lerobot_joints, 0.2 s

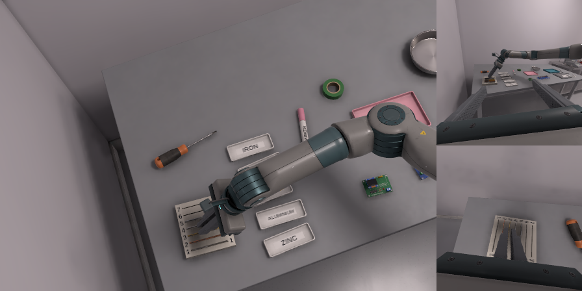R joints 72 29 -76 79 -114 61 14, 811 -119 69, 43 29 -85, 57 -82 1, 8. L joints 12 48 13 116 -61 75 -31, 510 282 270, 27 -94 -19, -92 -32 25, 128. Torso joints 734. Camera 549 121 1304, 23 -35 -91, -93 -35 -10
{"right_j1.pos": 72.5, "right_j2.pos": 29.3, "right_j3.pos": -75.9, "right_j4.pos": 78.7, "right_j5.pos": -113.9, "right_j6.pos": 61.3, "right_j7.pos": 14.4, "right_grip.pos": 6, "left_j1.pos": 12.1, "left_j2.pos": 47.9, "left_j3.pos": 13.1, "left_j4.pos": 115.6, "left_j5.pos": -61.1, "left_j6.pos": 74.7, "left_j7.pos": -30.6, "left_grip.pos": 100, "t1.pos": 733.5}

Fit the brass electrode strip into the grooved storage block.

{"right_j1.pos": 77.0, "right_j2.pos": 32.3, "right_j3.pos": -75.1, "right_j4.pos": 84.4, "right_j5.pos": -110.9, "right_j6.pos": 66.3, "right_j7.pos": 16.7, "right_grip.pos": 38, "left_j1.pos": 12.1, "left_j2.pos": 47.9, "left_j3.pos": 13.1, "left_j4.pos": 115.7, "left_j5.pos": -61.1, "left_j6.pos": 74.7, "left_j7.pos": -30.6, "left_grip.pos": 100, "t1.pos": 733.3}
